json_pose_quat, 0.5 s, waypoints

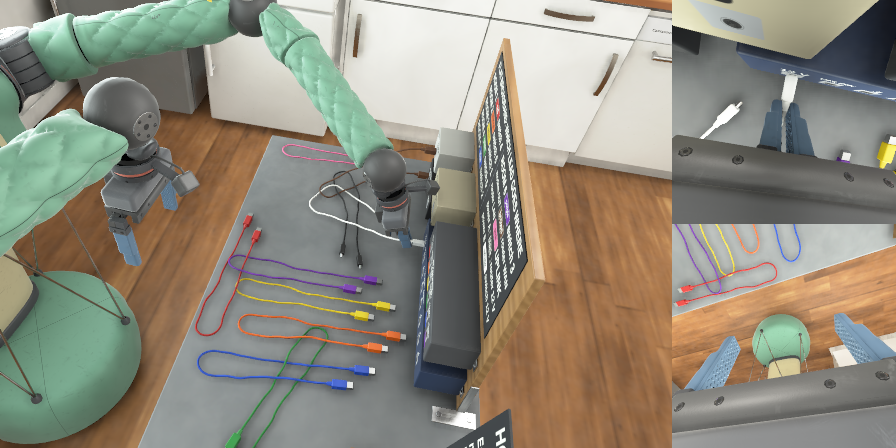R 619 -169 309, 0 0 -100, 0 -100 0, 110. L 1016 175 44, 38 3 -92, 6 -100 -1, 7. Camera 968 -636 902, -10 68 -72, 97 23 8
{"right": {"position": [0.619, -0.169, 0.309], "rotation": [0.000, 1.000, 0.000, -0.001], "gripper": 0.110}, "left": {"position": [1.016, 0.175, 0.044], "rotation": [0.008, -0.980, -0.029, -0.195], "gripper": 0.007}}

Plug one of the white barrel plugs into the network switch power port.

{"right": {"position": [0.621, -0.169, 0.308]}, "left": {"position": [1.018, 0.175, 0.045], "rotation": [0.005, -0.978, -0.030, -0.207], "gripper": 0.020}}
